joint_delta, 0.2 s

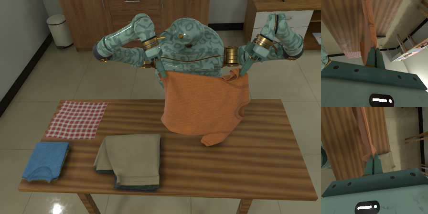R joints 152 36 -76 94 155 -115 14, 511 -109 1162, 36 36 -86, 92 -1 39, 2. L joints 150 52 -76 91 -95 118 -79, 512 209 1167, 29 -50 -82, 94 -1 34, 3. Torso joints 119. Base. Camera 1371 -23 1827, -70 -9 -70, -6 100 -7

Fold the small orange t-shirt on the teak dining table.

R520525509565513516532498 L518521518541514520526498 B500500500
